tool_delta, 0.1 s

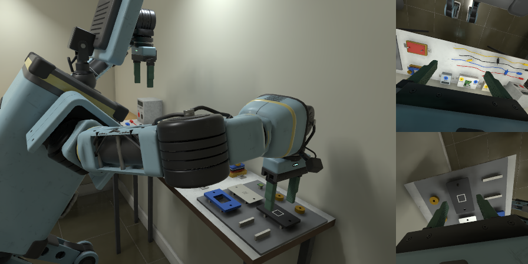R 220 342 582, 0 100 0, -85 0 -53, 66. L -190 119 980, 0 100 0, -54 0 84, 110. Base. Camera 402, 2 29 96, 100 -5 0

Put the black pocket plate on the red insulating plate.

R497498507500500499500 B500500500
